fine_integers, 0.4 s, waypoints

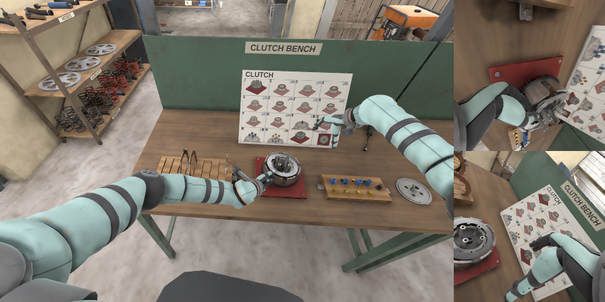R 642 -233 218, 0 0 -100, 83 56 0, 81, tips 13 -10 103, 18 89 104, 3 90 105. L 543 -78 92, 76 -62 18, -13 12 98, 0, tips 14 -33 104, 14 -42 105, 6 -38 53. Base. Head 11 47. Camera 73 14 703, 66 13 -74, 19 -98 0
64193,-23261,21783,14778,27681,-22,8060,1274,-1039,10329,1781,8902,10427,343,8965,10527,54307,-7774,9223,12899,6225,7264,0,1367,-3265,10423,1417,-4210,10453,557,-3787,5252,0,0,0,1891,8260

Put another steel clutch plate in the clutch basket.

64314,-23278,21701,14782,27687,-31,8060,1258,-1031,10331,1784,8896,10429,337,8961,10529,54320,-7764,9553,12885,6246,7253,0,1518,-4419,10002,1511,-3551,10204,555,-3735,5315,-2,-16,-1,1884,8249
